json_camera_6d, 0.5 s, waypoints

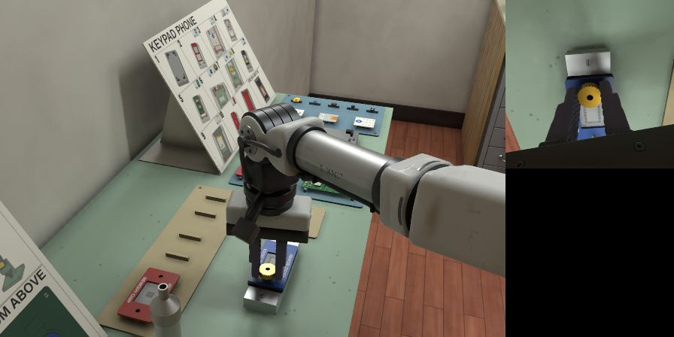R 22 147 736, -1 85 52, -99 -9 13, 23. Base. Camera 563, 1 -85 -53
{"arm": {"position": [0.022, 0.147, 0.736], "rotation": [-0.154, 0.516, -0.843, -0.988, -0.086, 0.128], "gripper": 0.023}, "base": [0.000, 0.000, 0.000]}

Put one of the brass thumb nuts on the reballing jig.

{"arm": {"position": [0.022, 0.150, 0.738], "rotation": [-0.436, 0.468, -0.769, -0.900, -0.235, 0.368], "gripper": 0.011}, "base": [0.000, 0.000, 0.000]}
